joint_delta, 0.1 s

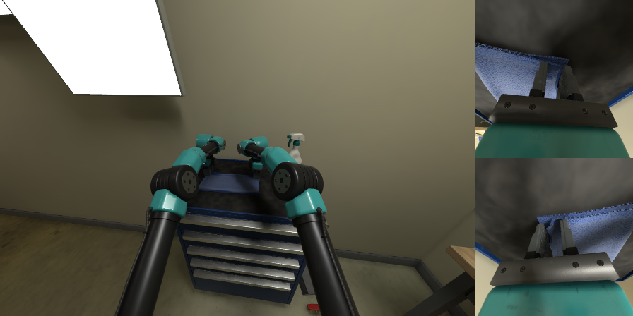R joints -17 60 52 -20 76 -60, 798 -91 32, 0 0 -100, -99 11 0, 24. L joints -10 62 43 -20 80 -83, 824 191 31, -1 0 -100, 99 -13 -1, 24. Camera 60 2 567, 87 2 -50, 2 -100 0

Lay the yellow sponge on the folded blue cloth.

R500500499500501500506 L500500499500501500506
